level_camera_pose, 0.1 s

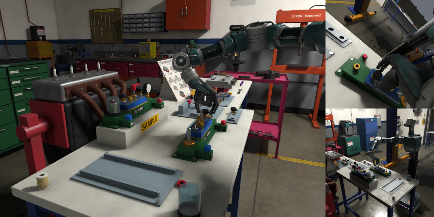R 174 287 935, 0 100 -1, 94 0 -35, 35, tips 14 21 124, 24 72 125, 6 72 125, -10 40 66, -21 40 59. Base. Camera 392, 0 28 96, 100 1 0
R543572484500600499594500465035t500500500i500500500m500500500r500500500l500500500 B500500500

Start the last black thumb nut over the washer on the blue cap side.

R544572484500600500599500511036i499500500m500500499
